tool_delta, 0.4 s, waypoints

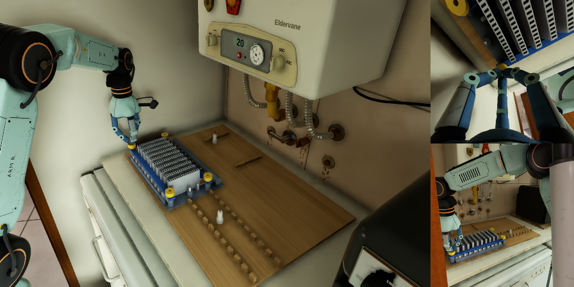R -270 491 817, 3 100 -2, -44 -1 -90, 4, tips 0 -10 147, 9 5 146, -8 5 146. Base. Camera 580, 1 53 85, 100 -1 0

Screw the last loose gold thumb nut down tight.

R500500512500500533501t500500501i500500500m500500500 B500500500
